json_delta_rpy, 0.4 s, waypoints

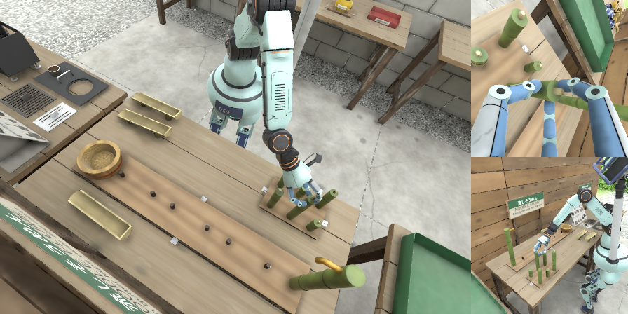R 456 427 212, 22 70 -68, 93 6 37, 28, tips 0 -22 146, 19 11 145, -19 11 146. Base. Camera 828 215 891, -53 -9 -84, -34 94 11

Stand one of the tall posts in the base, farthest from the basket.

{"arm": {"position": {"x": 0.0, "y": -0.1, "z": 16.5}, "grip": 0.08, "thumb": {"thumb_x": 0.0, "thumb_y": 9.5, "thumb_z": -4.0}, "index": {"index_x": -12.5, "index_y": -6.5, "index_z": -6.0}, "middle": {"middle_x": 12.9, "middle_y": -7.5, "middle_z": -6.5}}}
